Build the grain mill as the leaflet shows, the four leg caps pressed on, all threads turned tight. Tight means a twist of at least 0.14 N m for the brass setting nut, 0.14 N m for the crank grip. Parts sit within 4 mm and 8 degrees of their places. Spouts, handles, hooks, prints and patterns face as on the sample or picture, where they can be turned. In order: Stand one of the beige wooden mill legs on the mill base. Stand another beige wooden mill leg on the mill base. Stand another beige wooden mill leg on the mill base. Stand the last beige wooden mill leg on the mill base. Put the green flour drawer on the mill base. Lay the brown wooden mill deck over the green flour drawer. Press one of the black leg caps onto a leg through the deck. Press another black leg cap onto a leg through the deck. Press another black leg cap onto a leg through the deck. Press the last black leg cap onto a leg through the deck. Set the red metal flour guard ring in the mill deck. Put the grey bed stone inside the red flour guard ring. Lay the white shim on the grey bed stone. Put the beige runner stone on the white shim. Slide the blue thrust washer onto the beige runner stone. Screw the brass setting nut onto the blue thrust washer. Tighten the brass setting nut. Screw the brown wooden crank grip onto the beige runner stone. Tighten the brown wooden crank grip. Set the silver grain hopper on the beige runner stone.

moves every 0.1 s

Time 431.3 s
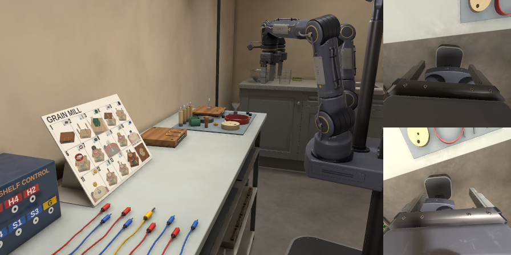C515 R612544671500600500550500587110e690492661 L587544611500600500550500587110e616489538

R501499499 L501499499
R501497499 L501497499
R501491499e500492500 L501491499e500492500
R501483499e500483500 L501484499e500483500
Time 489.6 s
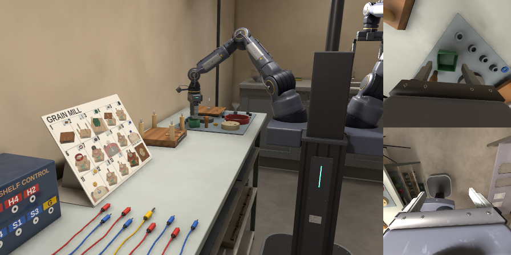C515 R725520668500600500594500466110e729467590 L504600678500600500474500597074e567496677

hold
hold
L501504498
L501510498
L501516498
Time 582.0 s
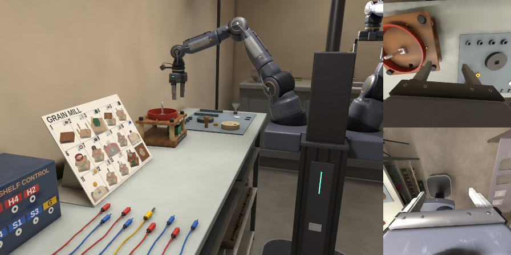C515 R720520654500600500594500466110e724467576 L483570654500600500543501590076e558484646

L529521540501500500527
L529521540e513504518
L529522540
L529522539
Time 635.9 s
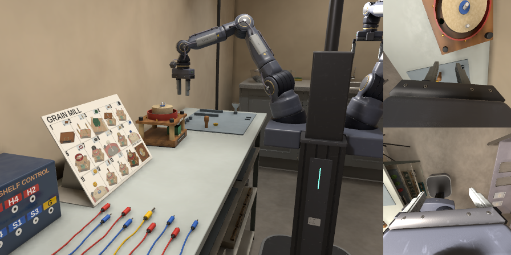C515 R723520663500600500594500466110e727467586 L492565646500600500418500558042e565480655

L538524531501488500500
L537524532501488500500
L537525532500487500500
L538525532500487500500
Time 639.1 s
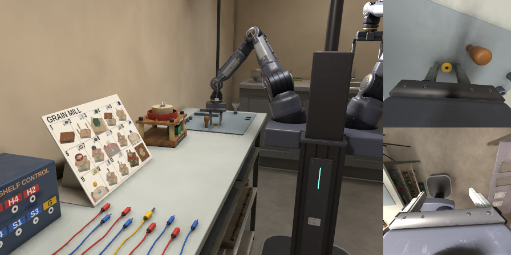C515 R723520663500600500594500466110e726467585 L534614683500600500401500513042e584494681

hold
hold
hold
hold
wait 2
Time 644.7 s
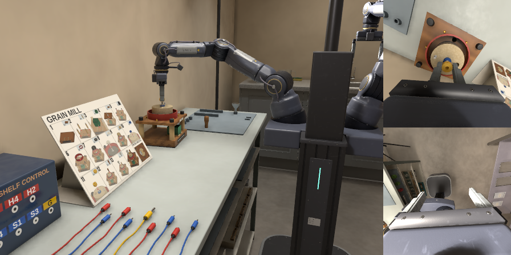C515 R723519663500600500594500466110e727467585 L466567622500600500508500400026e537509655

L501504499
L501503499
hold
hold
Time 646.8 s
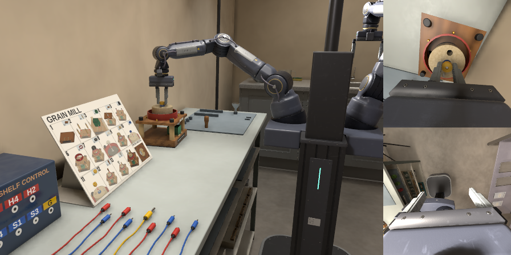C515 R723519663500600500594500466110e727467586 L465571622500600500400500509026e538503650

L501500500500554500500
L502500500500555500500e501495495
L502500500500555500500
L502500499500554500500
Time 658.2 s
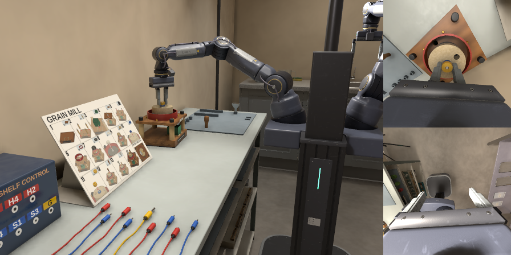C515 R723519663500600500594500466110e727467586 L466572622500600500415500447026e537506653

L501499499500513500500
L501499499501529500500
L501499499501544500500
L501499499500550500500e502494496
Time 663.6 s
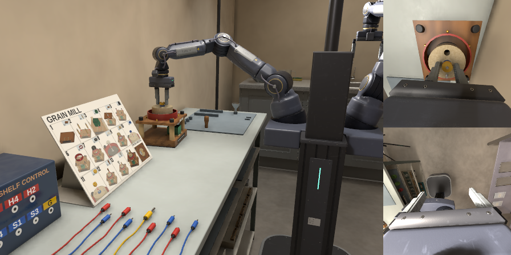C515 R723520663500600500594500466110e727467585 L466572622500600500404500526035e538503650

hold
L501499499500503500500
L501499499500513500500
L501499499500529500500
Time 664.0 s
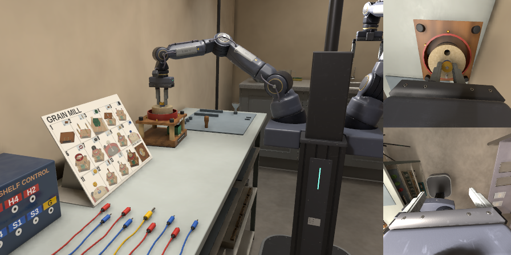C515 R723519663500600500594500466110e727467585 L466572622500600500406500535026e538503650

L501499499500544500500e501496496
L501499499500550500500
L501499499500550500500
L501499499501552500500
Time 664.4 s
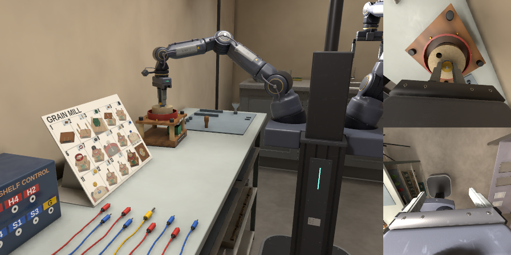C515 R723519663500600500594500466110e727467585 L466572622500600500454500589026e538500648

L501499499500551500500
L501499499500552500500
L501499499501552500500e501496494
L501499499500552500500
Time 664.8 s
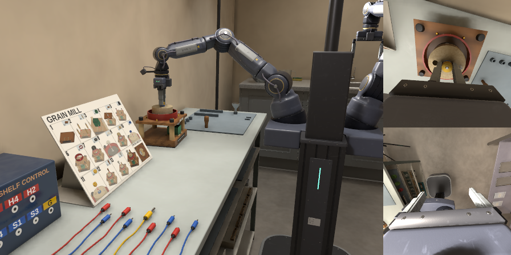C515 R723519663500600500594500466110e727467585 L466572622500600500519500598026e539497645

L501499499500552500500
L501499499500552500500
L501499499500551500500
L501499499500550500500
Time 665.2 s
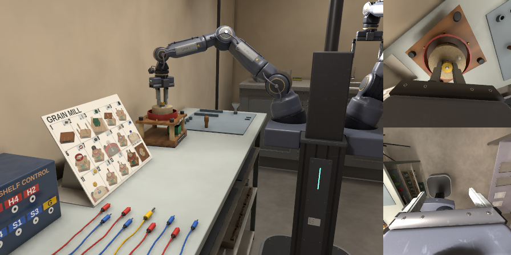C515 R723519663500600500594500466110e727467586 L466572622500600500587500549026e539495641

L501499499500552500500
L501499499500551500500
L501499499500552500500
L501499499500552500500e500498496
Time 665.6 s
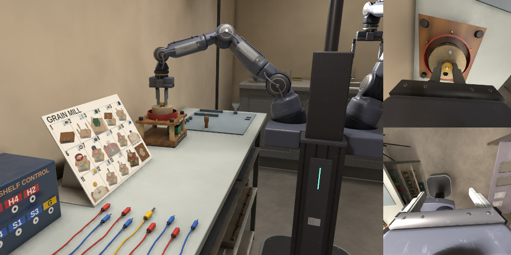C515 R723519663500600500594500466110e727467586 L466572622500600500597500475026e540493638

L501499499500551500500
L501499499500551500500
L501499499500548500500
L501499499500531500500
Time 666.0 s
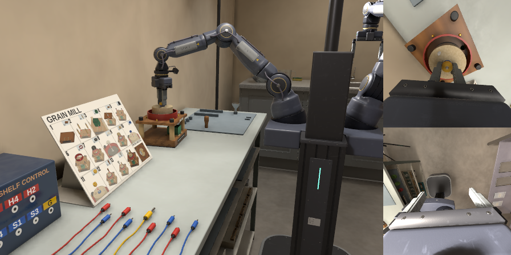C515 R723519663500600500594500466110e727467586 L465572622500600500558500419026e540492635

L501499499500512500500
hold
L501499499
L501499499500500500510
L501499499500501500509
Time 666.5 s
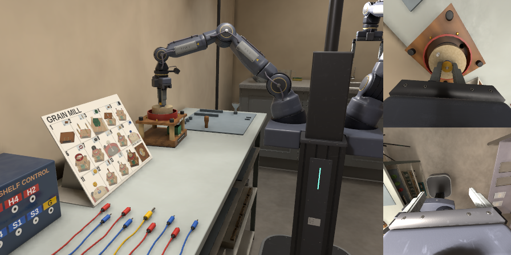C515 R723519663500600500594500466110e727467586 L465572622500600500554500416025e540492635

L501499499500500500500
L501499499500495500500
L501499499500487500500
L501499500500472500500
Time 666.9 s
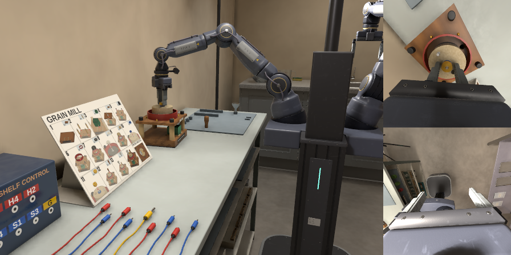C515 R723519663500600500594500466110e727467586 L466572622500600500561500421034e540492635

L501499500500457500500
L501499499500451500500
L501499499500449500500
L501499500500449500500
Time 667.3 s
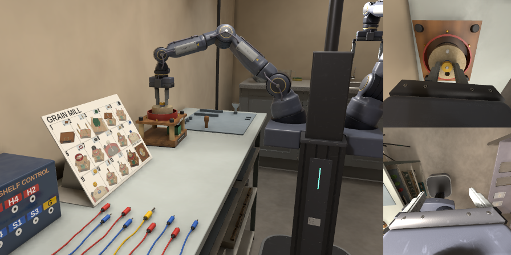C515 R723519663500600500594500466110e727467585 L466572622500600500595500468034e540493638

L501499500500448500500
L501499499500448500500e499505510
L501499499500449500500
L501500499500449500500
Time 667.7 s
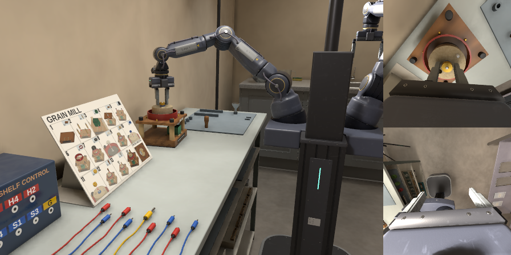C515 R723519663500600500594500466110e727467585 L466572622500600500586500550034e539495641

L501499499500448500500
L501499499500448500500
L501499499500449500500
L501499499500449500500
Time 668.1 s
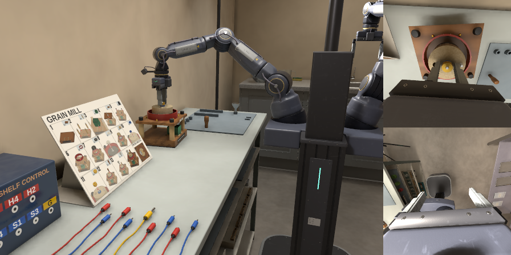C515 R723519663500600500594500466110e727467585 L466572622500600500536500593034e539497644

L501499499500449501500e499507509
L501499499500449501500
L501499500500453500481
L501499499500469500500
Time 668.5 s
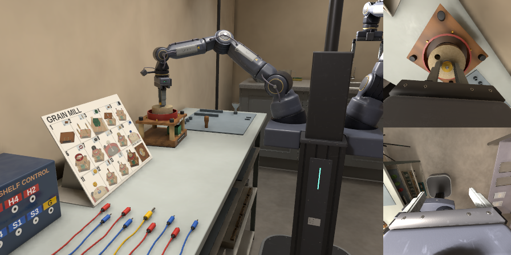C515 R723519663500600500594500466110e727467585 L466572622500600500456500590034e539500647

hold
L501499499501503500500
L501499499501512500500
L501499499500522500500
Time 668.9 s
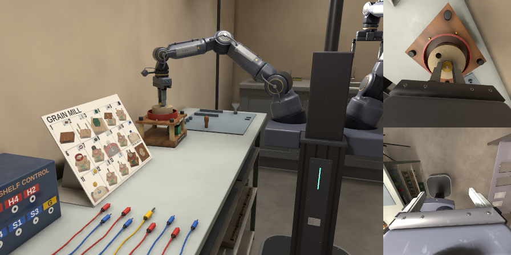C515 R723519663500600500594500466110e727467586 L466572622500600500453500588025e538500647

L501499499500531500500
L500499499500534500500
L500499499500533500500
L501499499500522500500
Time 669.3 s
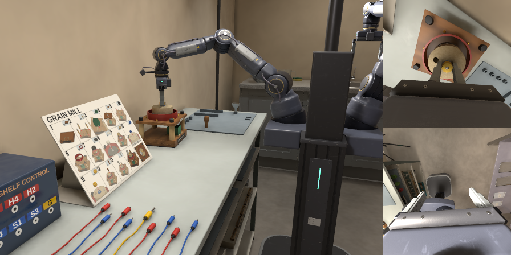C515 R723519663500600500594500466110e727467586 L465572622500600500497500600026e539498645

hold
hold
hold
L501499499500518500500e500500500
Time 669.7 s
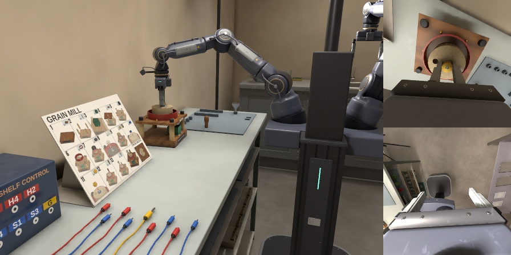C515 R723519663500600500594500466110e727467586 L466572622500600500504500600026e539498645

L501499499500535500500
L501499499500542500500
L501499499500539500500
L501499499500525500500
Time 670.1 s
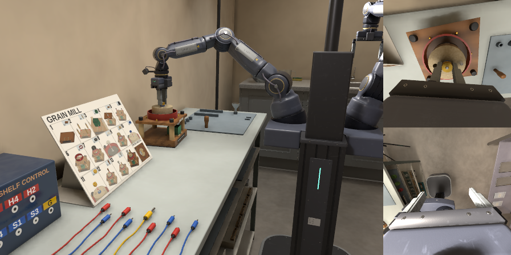C515 R723519663500600500594500466110e727467586 L466572622500600500555500584026e539496643

hold
hold
hold
L501499500501519500500
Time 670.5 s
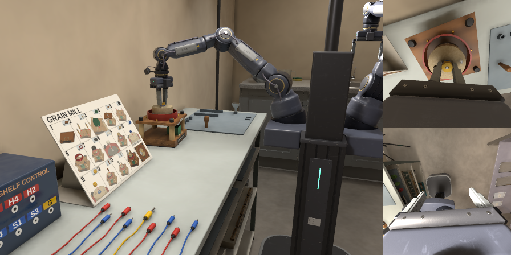C515 R723519663500600500594500466110e727467586 L466572622500600500561500579025e539496643

L501499500501536500500
L501499499500542500500
L501499499500540500500
L501499499500525500500
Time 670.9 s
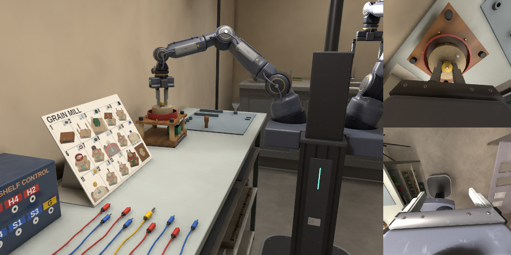C515 R723519663500600500594500466110e727467586 L466572622501600500594500535025e539495640

hold
L501499500
hold
L501499500501504501500
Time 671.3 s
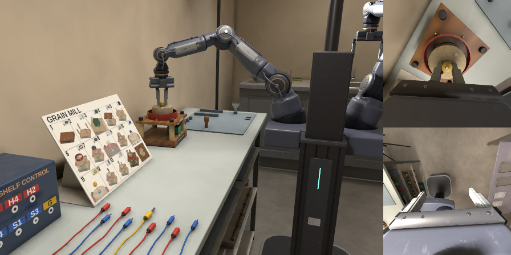C515 R723519663500600500594500466110e727467586 L466572622501600500596500529024e539494640

L501499500501518501500
L501499500500534500500e500499498
L501499499500542500500
L501499499500540500500
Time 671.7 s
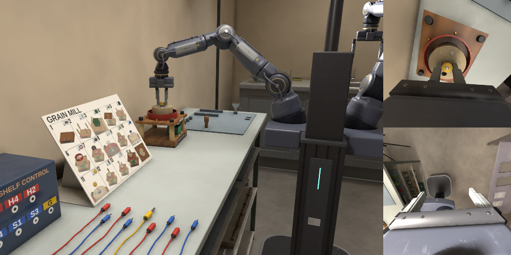C515 R723519663500600500594500466110e727467586 L466572622500600500599500489027e540494638

L501499499500525500500
L501499499500510500500
hold
hold
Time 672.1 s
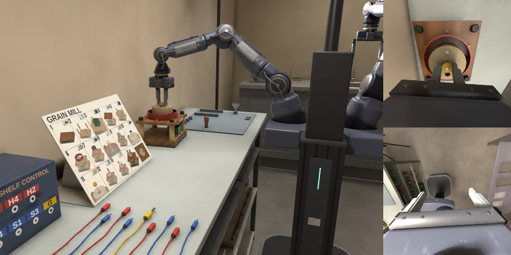C515 R723519663500600500594500466110e727467586 L466572622500600500594500466025e540493637

L501499499500516500500
L501499499500534500500
L501499499500542500500
L501499499500541500500
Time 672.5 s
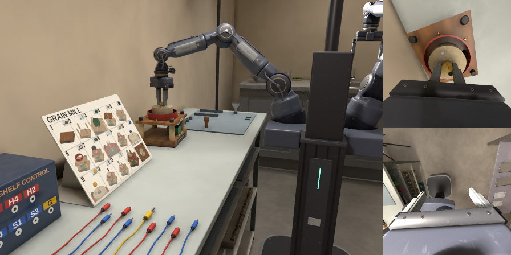C515 R723519663500600500594500466110e727467586 L466572622500600500575500434027e540492636

L501499499500526500500
L501499499500510500500
hold
hold
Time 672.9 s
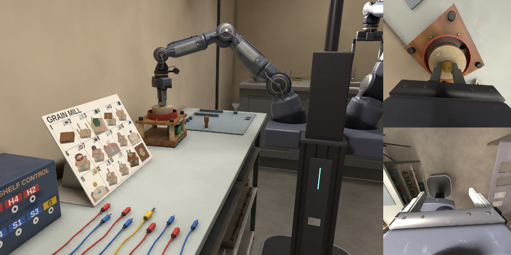C515 R723519663500600500594500466110e727467586 L466572622500600500558500418026e540492635

L501499499500501500510
L501499499500501500509
L501499499500496500500
L501499499500487500500
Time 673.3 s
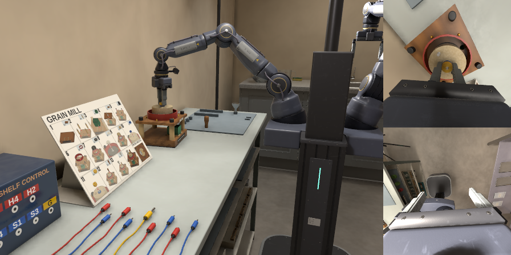C515 R723519663500600500594500466110e727467586 L466572622500600500559500419026e540492635

L501499499500471500500
L501499499500457501500
L501499500500451501500
L501499499500450500500e499505510
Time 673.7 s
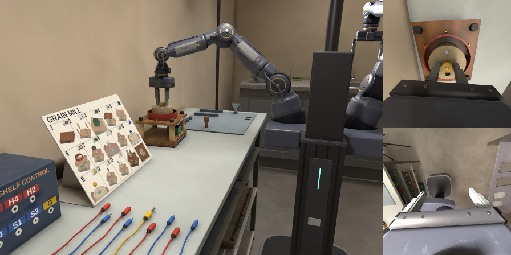C515 R723519663500600500594500466110e727467585 L466572622500600500596500473035e540493637

L501499499500450500500
L501499500500449500500
L501499500501448500500
L501499499500448500500
